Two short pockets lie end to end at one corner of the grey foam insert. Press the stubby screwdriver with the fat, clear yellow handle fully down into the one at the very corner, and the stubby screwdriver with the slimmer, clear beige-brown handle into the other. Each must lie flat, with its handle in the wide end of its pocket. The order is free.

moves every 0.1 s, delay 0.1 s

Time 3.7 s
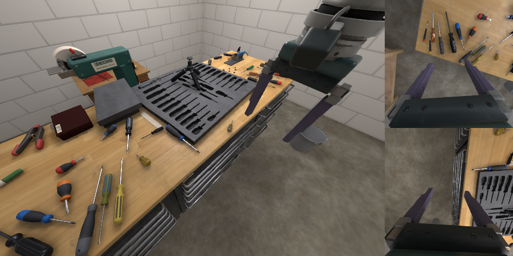C549 R540551295495600501438496578080e596490279 L397542232497600508538494592080e421485177

hold
R500502500 L500502500
R500506500e500506500 L500506500e500506500
R500512500e500512500 L500512500e500512500
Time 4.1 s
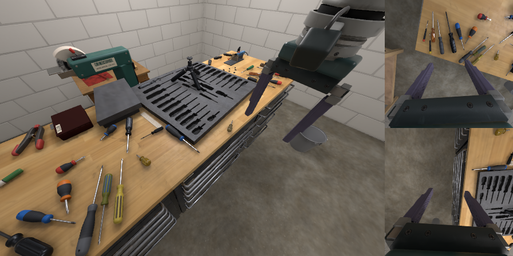C549 R540551295495600500438496578080e596490279 L397543232497600508538494592080e421485177

R500517500e500519500 L500518500e500519500
R500523500e500522500 L500523500e500522500
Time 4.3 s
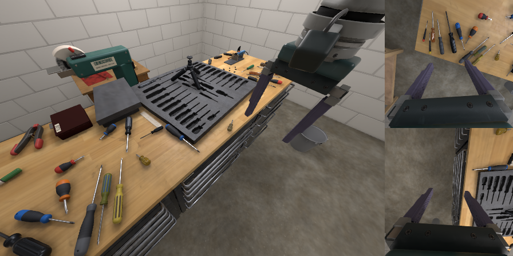C549 R540552295495600501438496579080e596491278 L396544233497600507539494592080e420487177

R500528500e500525499 L500528500e501525500
R500528500e500524499 L500528500e501524500
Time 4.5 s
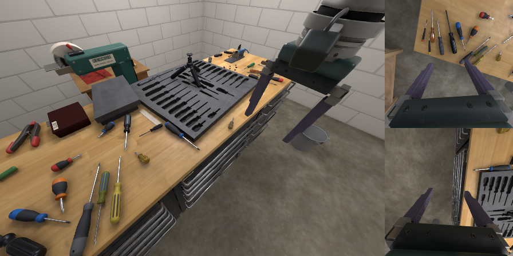C548 R540554296495600500438496579080e596492279 L396545233497600508538494592080e420488178

R500523500e500522500 L500523500e500522500
R500522500e500522500 L500522500e500522500
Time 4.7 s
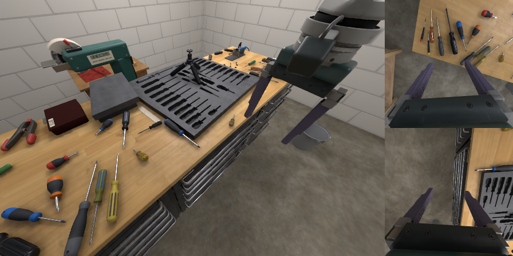C549 R538553299495600500436496577080e594490283 L396544233497600507536494593080e421486178

R500522500e500523500 L500521500e500522500
R500523500e500523500 L500523500e500523500
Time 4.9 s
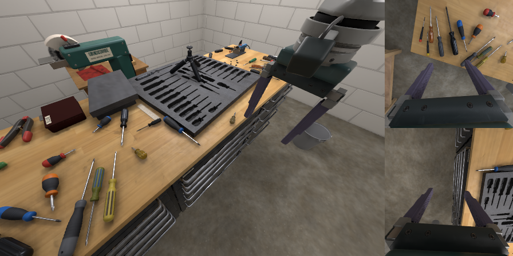C548 R540555296495600501437496578080e596492280 L397546231497600507537494593080e422488176

R500523500e500523500 L500523500e500523500
R500522500e500523500 L500522500e500523500
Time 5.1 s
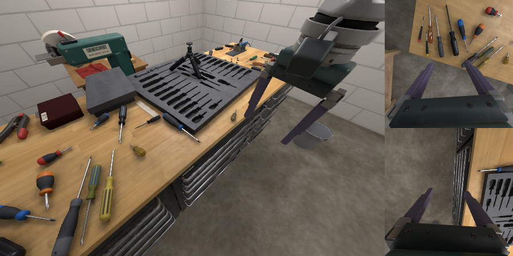C549 R540551291495600501438496578080e596489274 L396542228497600508538494592080e421484173

R500523500e500523500 L500522500e500523500
R500522500e500522501 L500522500e500523500
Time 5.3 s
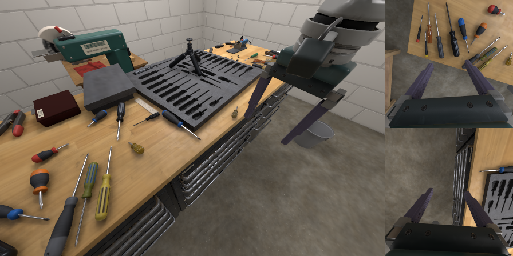C550 R543554291495600501439496579080e598492273 L398545230497600508540494592080e422487174

R500523500e500523501 L500523500e500523500
R500523500e500524500 L500524500e500524500
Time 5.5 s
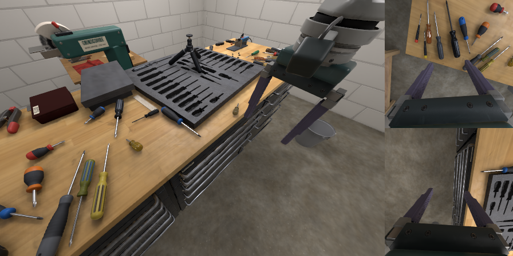C549 R540555296495600501438496578080e596493279 L397547232497600508538494592080e421489177

R499523500e500524500 L500524500e500523500
R500523500e500523500 L500523500e500523500
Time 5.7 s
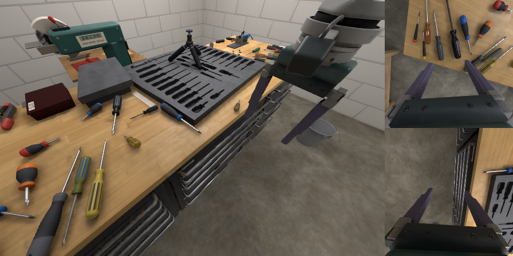C549 R539556299495600501439496579080e595493281 L395547237497600508539494592080e419489181

R500524500e500523500 L500523500e500523500
R500523500e500523500 L500522500e500523500
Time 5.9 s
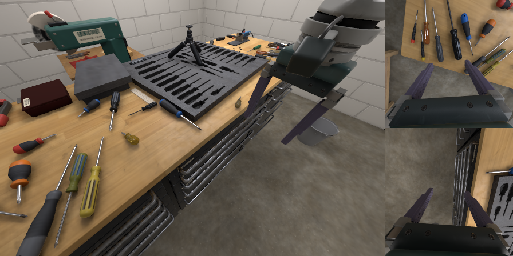C549 R539554296495600501438496579080e595491279 L395545234497600507539494592080e419487178

R500520500e500522500 L500520500e500522500
R500514500e500520501 L500515500e499519500
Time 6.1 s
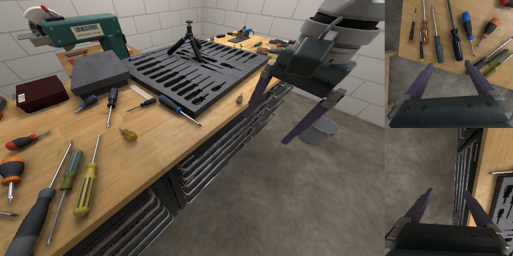C549 R538554298495600500438496578080e594492281 L395546235497600508538494592080e419488179

R500508500e501512501 L500508500e499512500
hold
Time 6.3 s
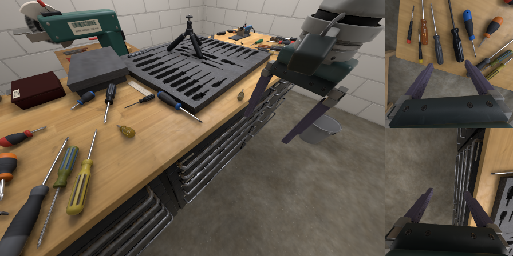C549 R540553297495600500438496579080e596491280 L396544234497600508538494592080e420487179

hold
L500501500
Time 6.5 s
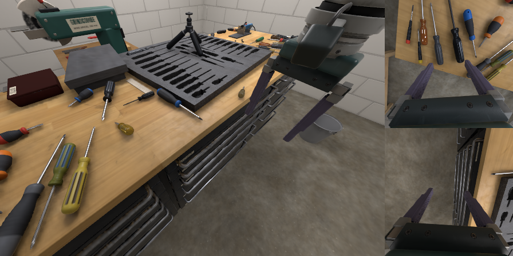C550 R542551296495600501438496578080e599490279 L399542233497600508538494592080e423486177

hold
hold
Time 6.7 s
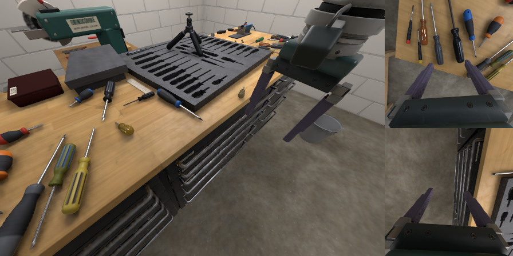C550 R542551296495600501438496578080e599490279 L399542233497600508538494592080e423486177

R500501502500496501463
R501501504499491501500
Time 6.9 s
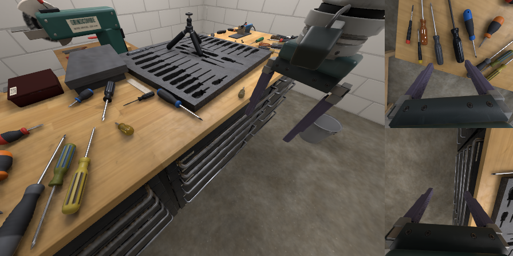C550 R542551296495600501438496578080e599490279 L399543233497600508538494592080e423486178

R501501506498486502500
R501501508497482502500
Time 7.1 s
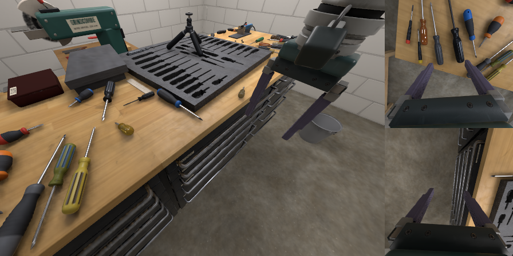C550 R543551297494600499432496573071e599490279 L399543233497600508538494592080e423486178

R501501509497480502500
R501501510497480502500
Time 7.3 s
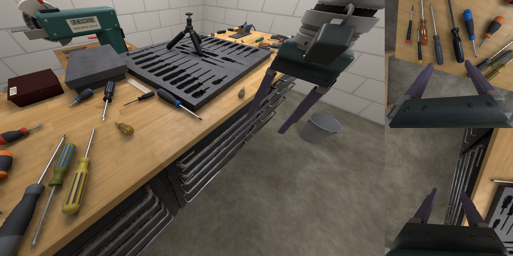C550 R543552299493600496423497564053e599488280 L399543233497600508538494592080e423486178

R502501510497480502500
R502501509497480502500
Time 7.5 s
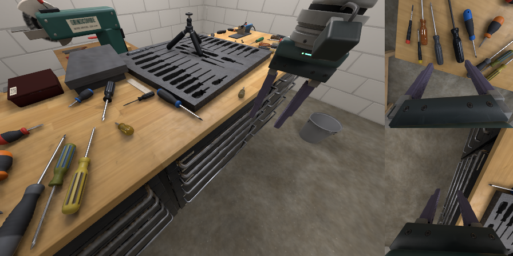C550 R543552300492599493415497553043e599487282 L399543233497600508538494592080e423486178

R502500509497479501500
R501500510497479501500
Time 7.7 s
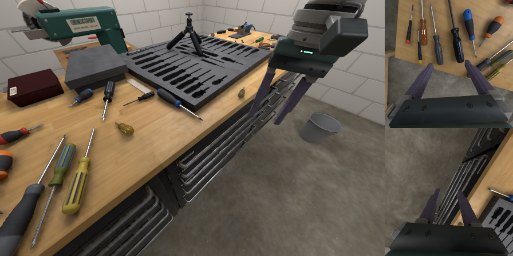C550 R544552302492599490409497541043e598485283 L399543233497600508538494592080e423486177

R501500511496480501500
R502501510496480501500
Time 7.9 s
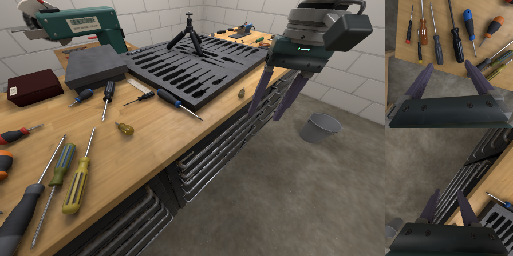C550 R544552304493599487404497528043e597483286 L399543233497600508538494592080e423486177

R502501510496480500500
R502501509497479500500
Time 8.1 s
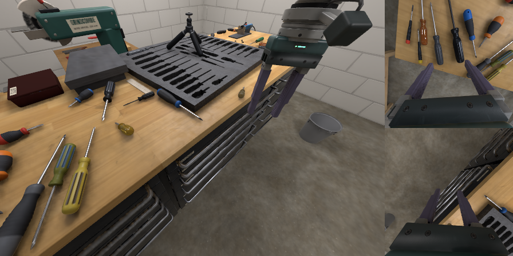C550 R544552306495598483401497515043e595482289 L399543233497600508538494592080e423486177

R501501510497479500500
R502501510496479500500
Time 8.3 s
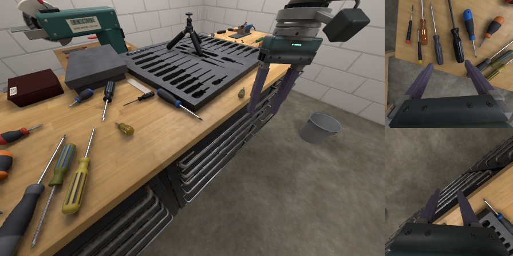C550 R545552308497598480400497500043e593483290 L399543233497600508538494592080e423486177

R501501510496480499500
R502501510497480499500
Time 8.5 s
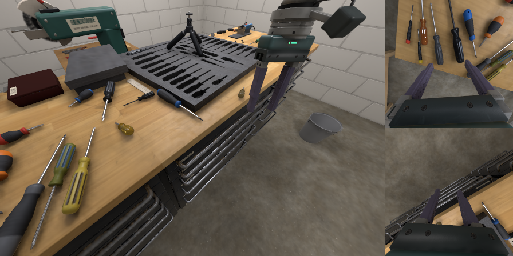C550 R545552310500597477401497486043e590486292 L399543233497600508538494592080e423486178

R501501510497480499500
R502501510497479498500
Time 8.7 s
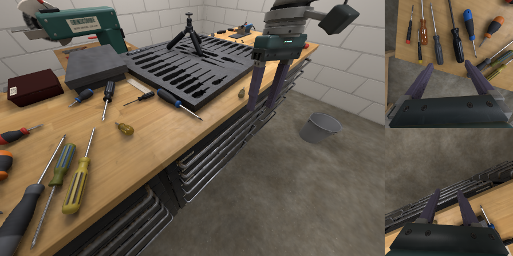C550 R545553312504597475404497473043e587488293 L399543233497600508538494592080e423486177

R501501510497479498500
R502501510497480498500
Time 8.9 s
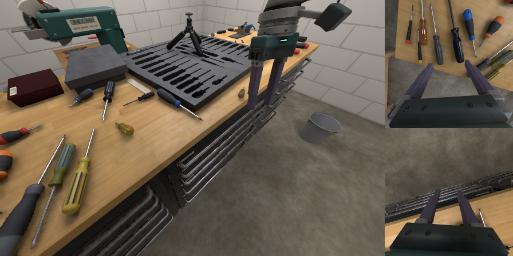C550 R545553314509596474409498460043e584490294 L399543233497600508538494592080e423486177

R502501511497480498500e484501508
R502501511497479498500e484499509
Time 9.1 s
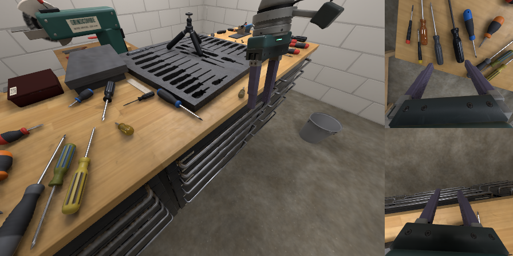C550 R546553316514595473415497448043e580492296 L399543233497600508538494592080e423486178

R501501511498479497500e484498509
R501501511498480497500e486497508
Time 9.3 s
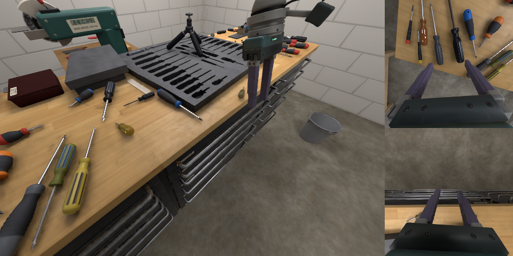C550 R546553318519595473423497436043e577492297 L399543233497600508538494592080e423486178

R501500511498480497500
R502500511498479497500
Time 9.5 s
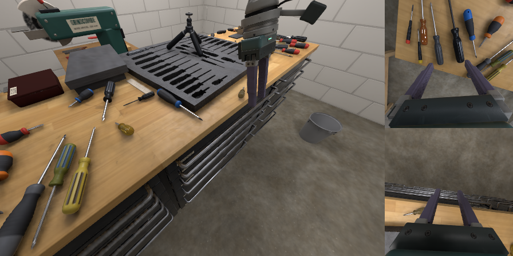C550 R546553320525594475432498426043e574491299 L399543233497600507538494592080e423486178

R502501510498479497500
R502501511499480497500
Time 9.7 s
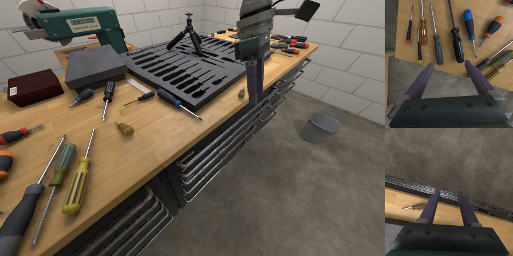C550 R547553322530593477444498417043e572491300 L399543233497600508538494592080e423486178

R501501512499480497500
R501501512499480496500
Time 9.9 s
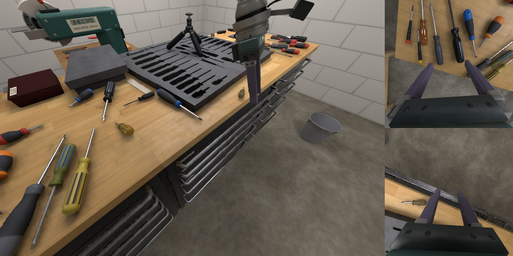C550 R547554325534592481455498411043e569491301 L399543233497600508538494592080e423486178

R501501511499479496500
R501501511500480496500
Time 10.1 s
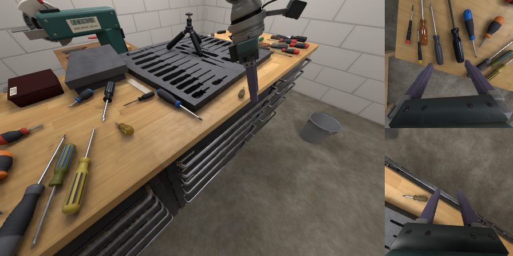C550 R547554327539591485468498405043e567491301 L399543233497600508538494592080e423486178

R501501511500480497500
R500501511500480497500
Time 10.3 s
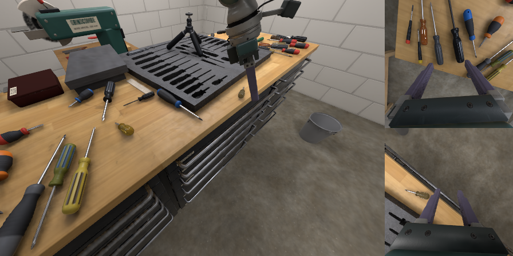C550 R547554329543590491482499402043e566492302 L399543233497600508538494592080e423486178

R501500511500479496500
R501500511500479496500
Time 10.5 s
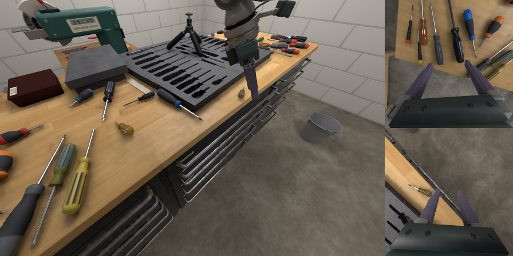C550 R548554331546589497495499400043e565492302 L399543233497600508538494592080e423486178

R501500512501479496500
R501501511501480497500
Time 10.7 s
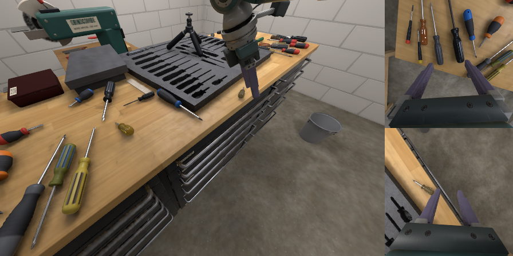C550 R548554333549587504510499401043e565491302 L399543233497600508538494592080e423486178

R500501511501480497500
R500501511501480497500
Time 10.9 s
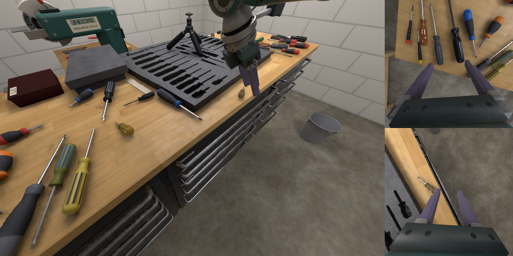C550 R548554336549586511524499403043e565491302 L399543233497600508538494592080e423486178

R500501511502480496500
R501501511502479496500
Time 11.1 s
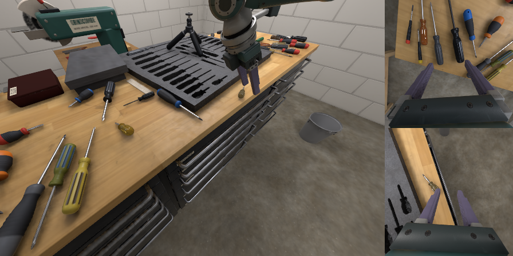C550 R548554338549585519537499407043e566491302 L399543233497600508538494592080e423486178

R501501511502479497500
R500501511502480497500
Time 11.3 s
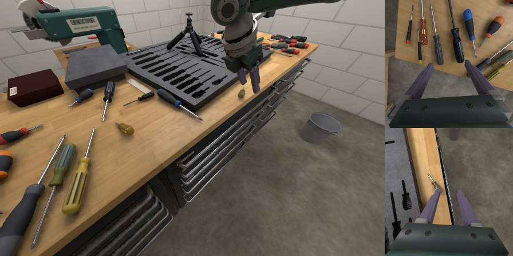C550 R548555340549583527550499413043e567491302 L399543233497600508538494592080e423486178

R500501511502480498500
R500501511502480498500
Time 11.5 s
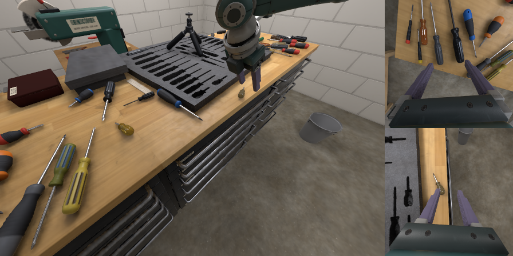C550 R548555342546582534561499421043e569490301 L399543233497600508538494592080e423486178

R501500511503480498500
R500501511503480498500
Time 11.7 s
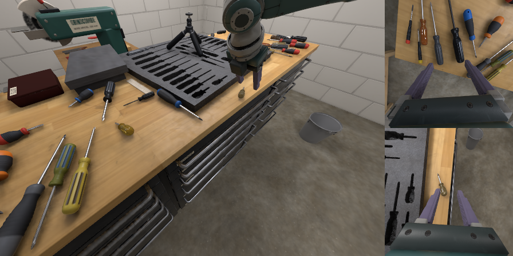C550 R548555344542581542571499430043e572489301 L399543233497600508538494592080e423486178

R499501511503479498500
R500501510503480498500
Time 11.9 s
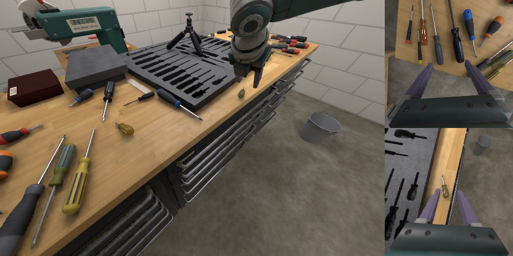C550 R548555346537579549580500440043e575488300 L399543233497600508538494592080e423486178

R500500508503484499500
R500500506502488499500
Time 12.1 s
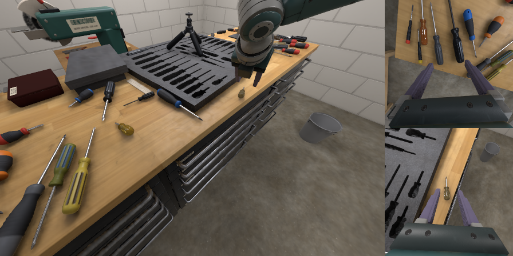C550 R548555348531578555587500452043e577487300 L399543233497600508538494592080e423486178

hold
hold
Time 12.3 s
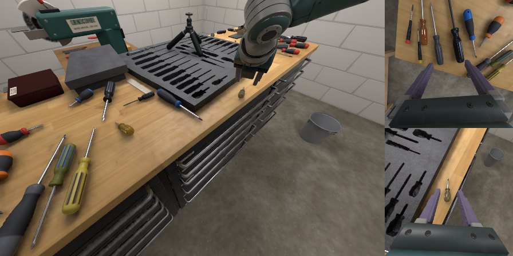C550 R548555349527577558591500458043e579486299 L399543233497600508538494592080e423486178

hold
R500507501501500500490
R500515501
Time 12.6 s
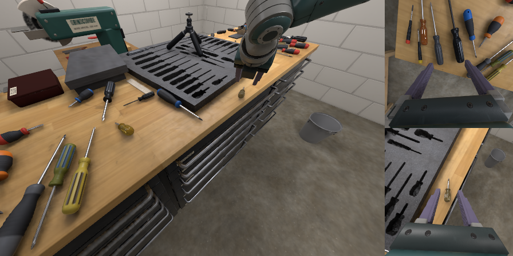C550 R548555349527577558591500458043e580485299 L399543233497600508538494592080e423486178

R500522501500501500500
R500523501
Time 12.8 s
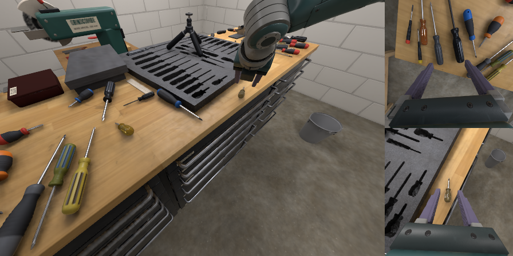C550 R548558350527576559591500458043e579487299 L399543233497600508538494592080e423486177

R500521501500501500500
R500518500500501500500
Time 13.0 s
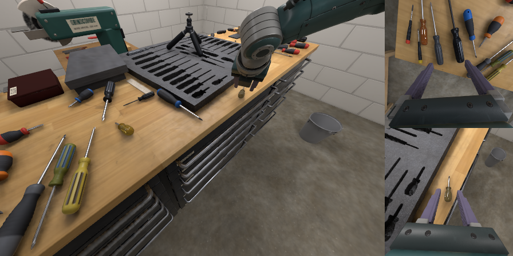C550 R548562350528577558590500457036e577489299 L399543233497600508538494592080e423486178

R500511500
hold
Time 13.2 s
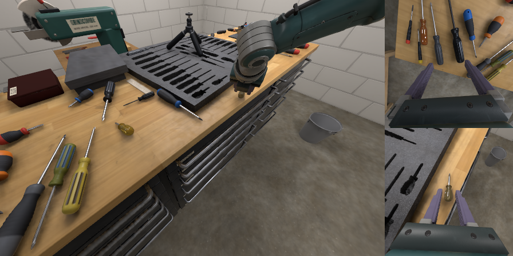C550 R548566350528576558590500457033e575491298 L399543233497600507538494592080e423486178

R500500500
hold
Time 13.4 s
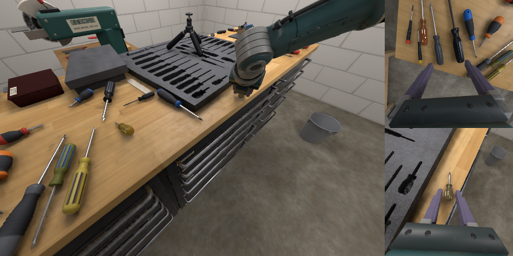C550 R548567350528577558590500457033e575492298 L399543233497600508538494592080e423486178

hold
R500500500500500500483
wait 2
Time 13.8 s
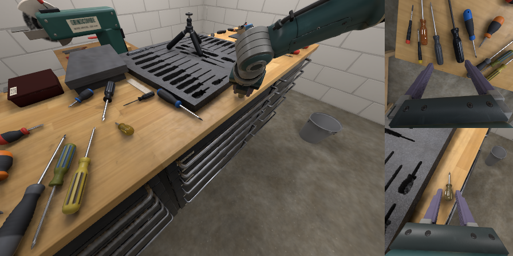C550 R548567350528577558590500457033e575492298 L399543233497600508538494592080e423486178

hold
hold
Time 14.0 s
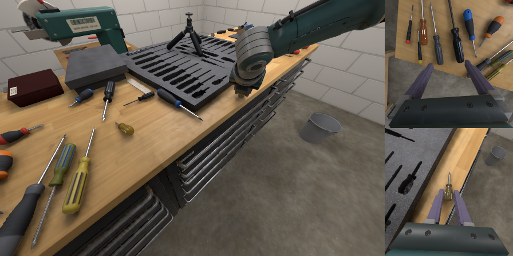C550 R548567350528577558590500457021e575492298 L399543233497600508538494592080e423486178

hold
R500493500500500501494
